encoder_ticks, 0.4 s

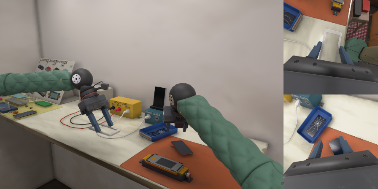R joints 84 17 -72 97 -109 73 24, 802 205 934, 34 49 -80, 82 -57 0, 55. L joints -28 96 41 133 -65 65 -24, 550 342 950, 20 -52 -83, -93 -37 0, 58. Torso joints 463. Camera 234 -439 1297, 51 82 -25, 85 -53 0
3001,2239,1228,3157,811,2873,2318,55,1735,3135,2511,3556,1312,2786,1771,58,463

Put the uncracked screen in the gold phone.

2965,2288,1251,3163,913,2841,2094,55,1735,3134,2511,3556,1312,2787,1771,48,463
